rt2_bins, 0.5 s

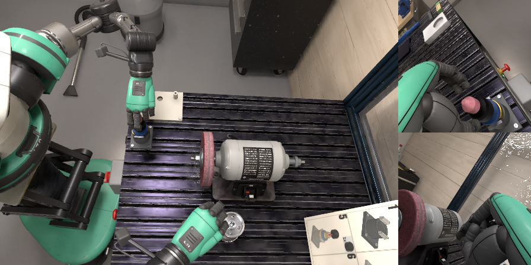R 621 -83 230, 32 62 -71, 42 58 70, 0, tips 21 44 80, 17 48 125, 6 44 75, -10 40 66, -22 39 60. L 367 157 145, 0 -2 -100, -17 99 -2, 50, tips 15 -14 124, 23 -79 125, 6 -79 125, -10 -41 65, -21 -39 59. Base. Camera 570 -249 893, -2 47 -88, 98 19 8

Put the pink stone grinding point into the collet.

0 128 128 128 128 128 128 255 128 128 128 128 128 128 128 128 128 128 128 128 128 128 128 143 174 179 128 128 128 122 128 128 128 128 128 128 128 128 128 128 128 128 128 128 128 128 128 128
